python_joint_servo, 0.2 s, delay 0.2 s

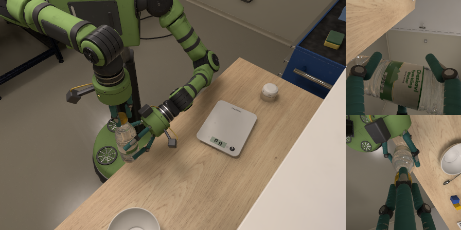R joints 121 -13 -116 49 -46 88 97, 507 91 283, 0 0 -100, 69 72 0, 31. L joints 13 38 -20 114 77 -40 -94, 523 88 145, 57 -78 -26, 53 11 84, 79. Torso joints 806. Camera 937 197 839, -61 5 -79, 7 100 0
right.servo_j([2.111, -0.227, -2.033, 0.848, -0.800, 1.539, 1.699])
right.gripper.move(0.031)
left.servo_j([0.234, 0.663, -0.346, 1.992, 1.347, -0.705, -1.637])
left.gripper.move(0.079)
torso.move(0.806)

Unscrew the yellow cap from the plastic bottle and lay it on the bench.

right.servo_j([2.049, -0.195, -1.892, 0.861, -0.954, 1.588, 0.732])
right.gripper.move(0.018)
left.servo_j([0.236, 0.664, -0.346, 1.992, 1.349, -0.708, -1.631])
left.gripper.move(0.073)
